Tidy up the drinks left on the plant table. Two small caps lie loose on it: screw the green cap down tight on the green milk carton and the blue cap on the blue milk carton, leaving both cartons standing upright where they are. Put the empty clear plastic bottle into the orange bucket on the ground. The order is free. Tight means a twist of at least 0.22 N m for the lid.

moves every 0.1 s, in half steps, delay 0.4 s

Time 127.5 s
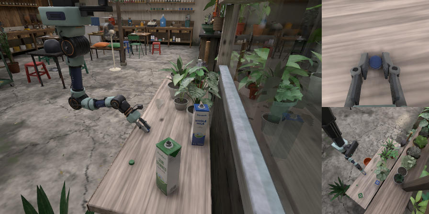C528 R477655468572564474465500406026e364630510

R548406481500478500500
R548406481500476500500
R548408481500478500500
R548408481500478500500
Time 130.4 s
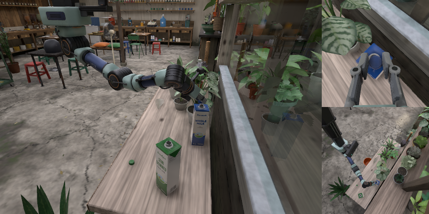C528 R545592440560564547562500421026e449572455

R502504503505500494500
R502506506512500486500
R500510507516500481500
R500514507517500479500
R501516504515500480500
R501516502511500485500
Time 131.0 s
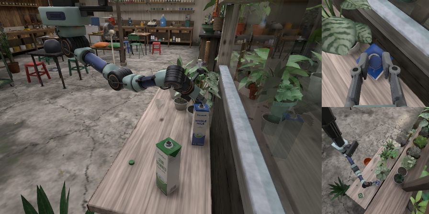C528 R546593441562561549562500422026e448574455

R500514500507500493500
R501510502
R506506505
R512502511498500501500
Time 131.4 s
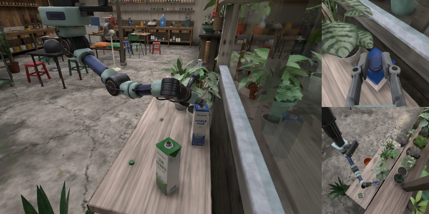C528 R546596442570546555562500422026e445581455

R511500509489500512500
R508502504482500523500
R503504500478500525500
R500506500482504523500
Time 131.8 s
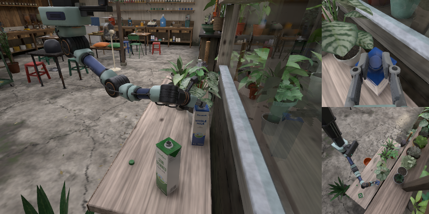C528 R546597442570544556562500422026e445581456

R498508501489514515500
R498508501496528508500
R494508502497544502500
R495508503498554501500
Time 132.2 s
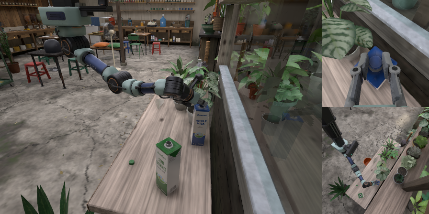C528 R548598443564558551562500422026e448576457

R497508502501558502500
R497508502500558503500
R497508502500558503500
R497508502501560502500
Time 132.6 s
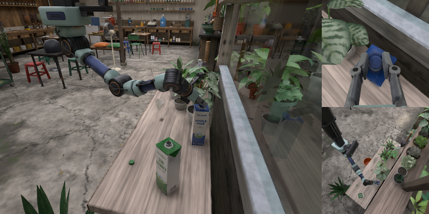C528 R548598444570564531541499409026e445590464

R497508502501560502500
R497508502501558502500
R498508504501560502500
R498508504501558502500
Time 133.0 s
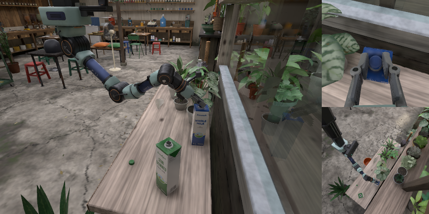C528 R548598444577564504506500400026e443598472

R500504503500550500500
R500500503500538500500
R500500503500524500500
hold
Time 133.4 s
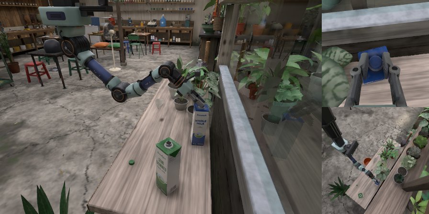C528 R548598444570564468459500409026e445601484

hold
hold
R498500501503500500510
R498500501503496500500
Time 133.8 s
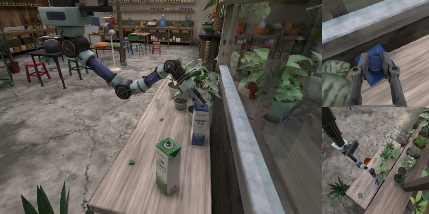C528 R548598445561564453439500420026e448599488

R499500498500482500500
R498502497500466500500
R498500497500450500500
R500500497500436500500
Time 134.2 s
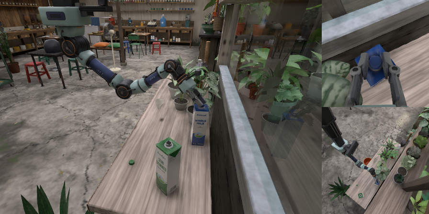C528 R548598445561564454439500421032e448599487

R500500497502430499500
R499500496502428499500
R499500496500430500500
R500498497500430500500
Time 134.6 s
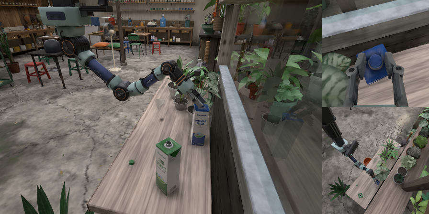C528 R547598445571564472463500407036e444601481

R500498497503428500500
R499498496503430500500
R499498496502440499500
R500498497502454499480
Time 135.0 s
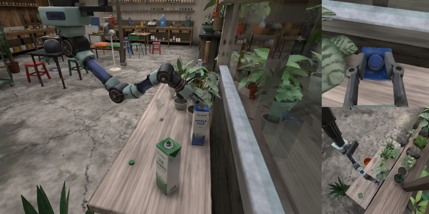C528 R548599444576565510513500401036e444595469

R498500501500474500500
hold
hold
hold
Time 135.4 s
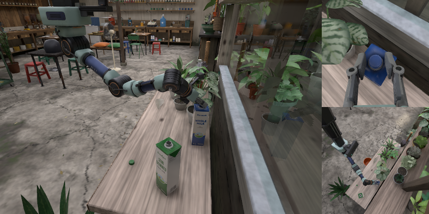C528 R548599443565564541552500415036e448581460

hold
R500502500501502502500
R498506501500514503500
R497508502500528503500
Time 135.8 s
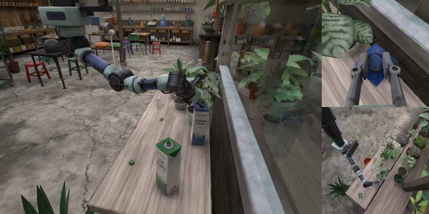C528 R548598443560564548562500421026e450574458

R496510505498544501500
R498510504500554503500
R498510504501558502500
R497510502501558502500
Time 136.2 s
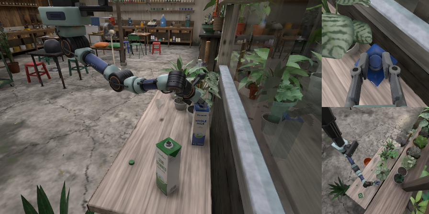C528 R548598443563564544557500418026e448581460

R498510504502560503500
R498510504502560503500
R498508504502560503500
R497508502502558503500
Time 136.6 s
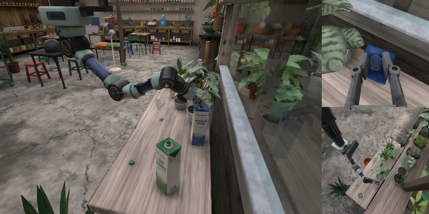C528 R548598444575564517522500402026e443596469

R497508502501558502500
R498508504501558502500
R500504503501552502500
R500502503503538500500
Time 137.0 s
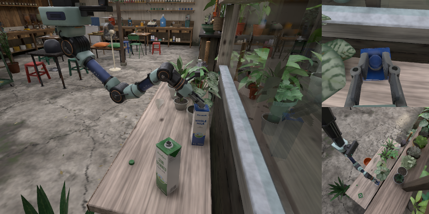C528 R548599444575564484479500402026e443601479

R498500501503522500500
hold
hold
hold
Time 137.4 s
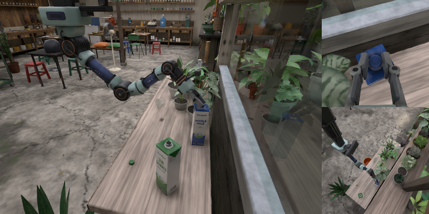C528 R548599445564564457444499417026e447600487

R501500502503502500510
R501502502503498500500
R500502500502484499500
R499500498502466499500
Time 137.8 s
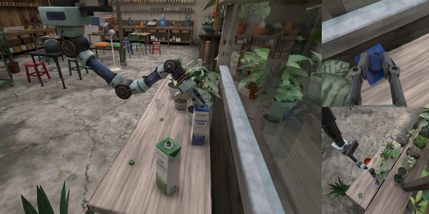C528 R548599445561564453439500420026e447599487

R498500497502450499500
R500498497502436499500
R499500496500430500500
R499500496500430500500
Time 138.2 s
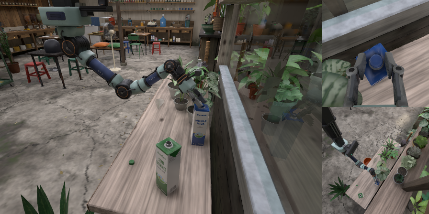C528 R548599445564565458445500416036e446600485

R500500497502428499500
R500498497502428499500
R499498496502428499500
R500498497502430499500
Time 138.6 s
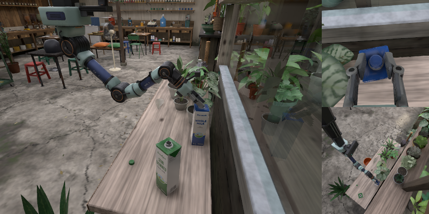C528 R548599444576565491487500401036e443599475

R500498497502442499500
R500498497500456500480
R499498498500474500500
hold
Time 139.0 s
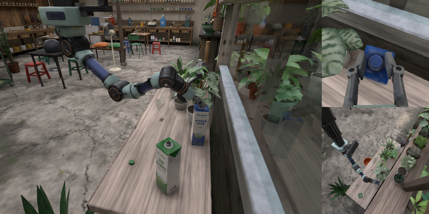C528 R548599444572564525532501405036e445591465

hold
hold
hold
R498502501500502500500
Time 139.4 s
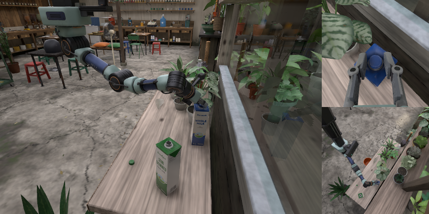C528 R548599443560564548562501421026e450574457

R498506501498514501500
R497510502500528503500
R497510502500544503500
R498510504500554503500
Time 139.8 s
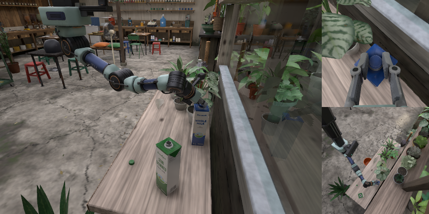C528 R548599443560564548562501421026e450574458

R496510505500560503500
R498510504501560502500
R498510504502558503500
R498510504502558503500
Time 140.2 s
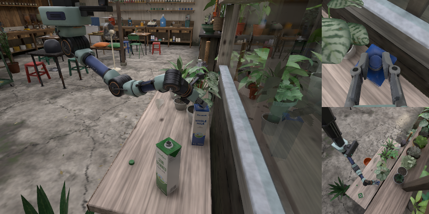C528 R548599444570564532542500409026e445589464

R498510504502558503500
R498510504502558503500
R498510504502558503500
R498508504502558503500
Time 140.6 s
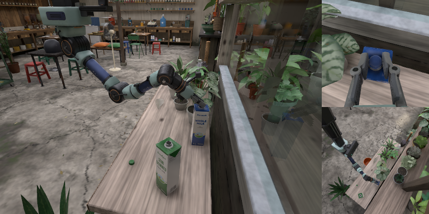C528 R548599444577564500500500400026e443599475

R500506503501550502500
R500502503503540500500
R500500503503522500500
hold
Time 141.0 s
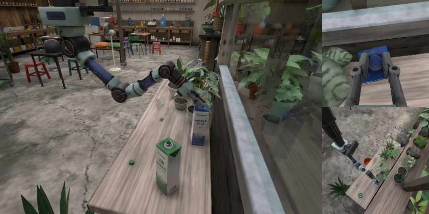C528 R548599444572564473464500407026e444601482

R498500501
hold
R498500501503500500510
R500502503
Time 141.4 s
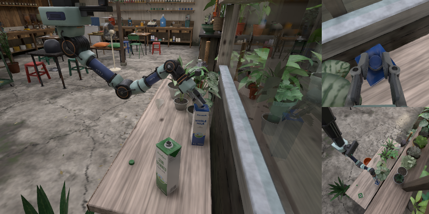C528 R548599445561564454439500420026e447599487

R498502501503498500500
R500502500502484499500
R500500497502466499500
R499500496500448500500
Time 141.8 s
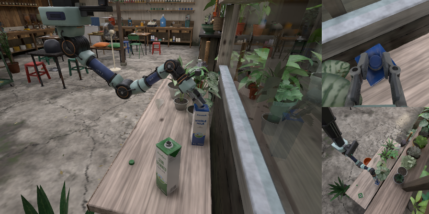C528 R548599445561565454439500421031e448599487

R499500496500434500500
R498502497500428497500
R498500497502428499500
R500500497500428500500
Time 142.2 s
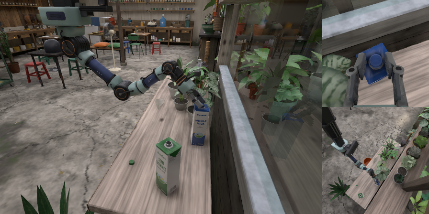C528 R548599445569565468458501409036e445601483

R502498496502430499500
R500498497502438499500
R498496497500452497480
R500498500502472499500
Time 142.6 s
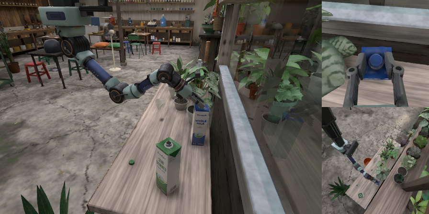C528 R548599444576565506507501400036e443597472

R498500501500490500500
hold
hold
hold
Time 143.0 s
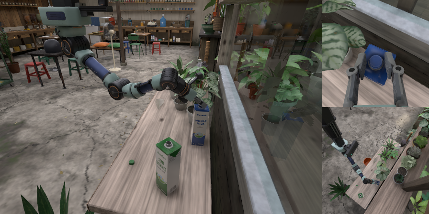C528 R548599444570564532541501409028e446588463

R500502500
R498508501500500503500
R497514502498502504500
R496522505498514504500
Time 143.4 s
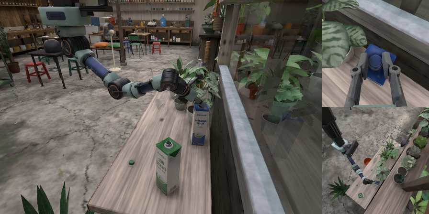C528 R548599444570564533542501409026e446588463

R495528506499528506500
R493530507497538507500
R493532507497542507500
R493532507500540507500
R495532506500534507500
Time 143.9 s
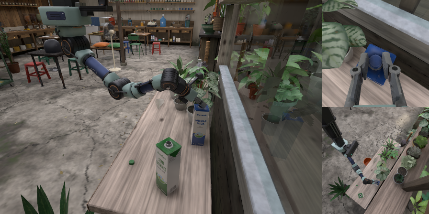C528 R548599444572564528535501406026e444592465

R495532506500530507500
R495532506500526507500
R495532506500526507500
R493532505500526507500
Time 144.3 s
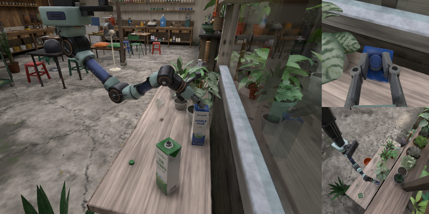C528 R548599444577564507508501400026e442599472

R493532505501524509500
R493532505501524509500
R493532505500526507500
R493532505503526508500
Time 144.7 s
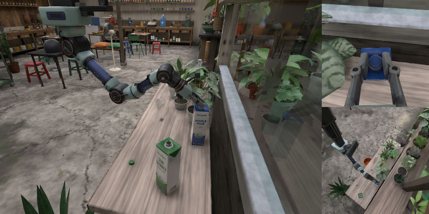C528 R547599444577564492489501401026e442601477

R495532503503524508500
R495532503503524508500
R494532502503516508500
hold
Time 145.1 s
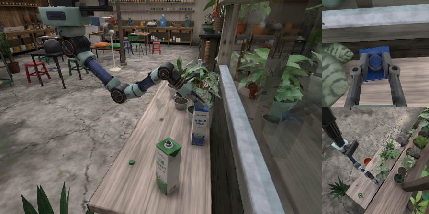C528 R547599444574564479472501404026e443602480

hold
R496520501501502504500
R497512502500502503500
R498506501
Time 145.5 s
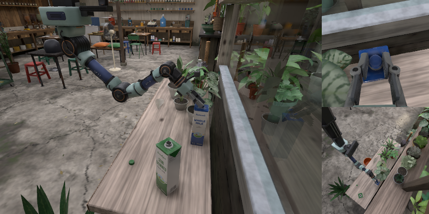C528 R548599445571564471461501408026e444602483

R501502502500502503519
R501500502
hold
hold
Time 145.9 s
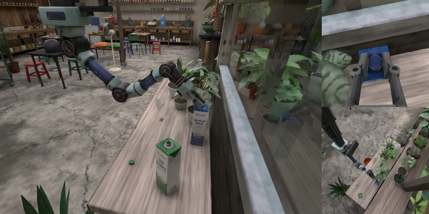C528 R547599445571564470460501408026e444602483

hold
hold
hold
hold
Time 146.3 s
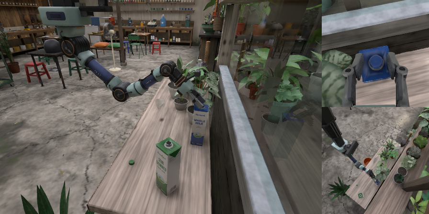C528 R548599445570564469460501409045e445601483

R487480502
R470464502
R442482490500504500500
R418518477500510500500
R406544471500514500500
R409552468500514500500
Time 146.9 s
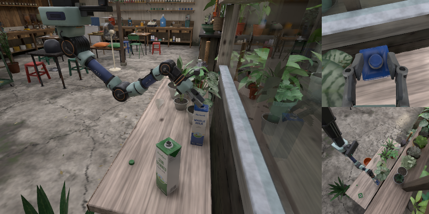C528 R545595445570564469459501409045e444601483

R412554469498514501500
R409556468498514501500
R411556470501514502500
R409556468501514502500
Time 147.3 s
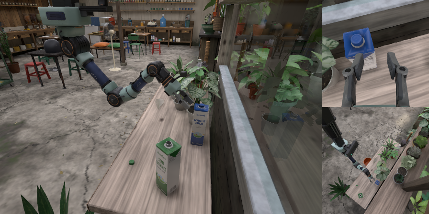C528 R529600441568564465453501412045e436609483

R411554467500514500500
R411554470500514500500
R411554470500514500500
R411554470498514501500
